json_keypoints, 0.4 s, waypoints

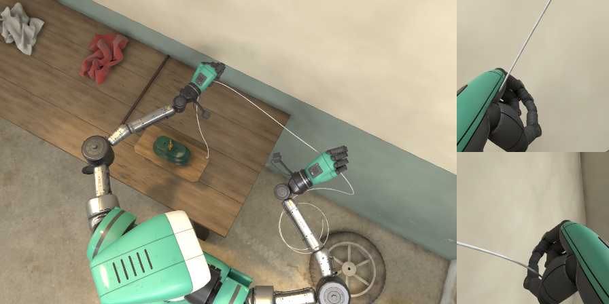R 575 -315 551, 79 -57 -24, 19 -15 97, 0, tips 17 40 106, 19 50 107, 6 45 63, -10 43 56, -22 42 51. L 766 200 324, 81 -19 -56, -55 12 -83, 0, tips 17 -41 106, 20 -50 107, 7 -45 63, -10 -43 56, -22 -42 51. Base. Camera -6 -181 1776, 32 14 -94, 46 -89 3
{"right": {"points": [480.8, -247.3, 579.3, 573.4, -313.9, 540.9, 577.2, -316.8, 560.3], "thumb": [17.4, 39.9, 106.2], "index": [19.4, 49.9, 107.3], "middle": [6.5, 44.8, 62.6], "ring": [-10.0, 43.1, 55.8], "little": [-21.8, 41.7, 50.9]}, "left": {"points": [669.8, 223.0, 391.6, 761.0, 201.2, 316.1, 771.9, 198.7, 332.7], "thumb": [16.9, -40.6, 106.0], "index": [19.6, -49.7, 107.2], "middle": [6.6, -44.6, 63.2], "ring": [-10.5, -42.9, 56.2], "little": [-22.1, -41.8, 51.3]}, "base": [0.0, 0.0, 0.000]}

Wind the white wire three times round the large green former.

{"right": {"points": [471.3, -218.5, 559.2, 564.0, -285.0, 520.9, 567.8, -287.9, 540.3], "thumb": [18.4, 47.5, 102.5], "index": [21.0, 43.9, 103.6], "middle": [6.4, 44.1, 63.2], "ring": [-9.9, 42.7, 55.8], "little": [-21.4, 41.4, 51.2]}, "left": {"points": [664.6, 305.0, 339.4, 750.0, 286.0, 256.6, 762.2, 283.4, 272.2], "thumb": [21.4, -60.7, 91.7], "index": [24.0, -31.1, 91.9], "middle": [6.6, -44.1, 63.9], "ring": [-10.7, -43.2, 55.9], "little": [-21.8, -41.8, 51.3]}, "base": [-0.1, -0.1, 0.000]}
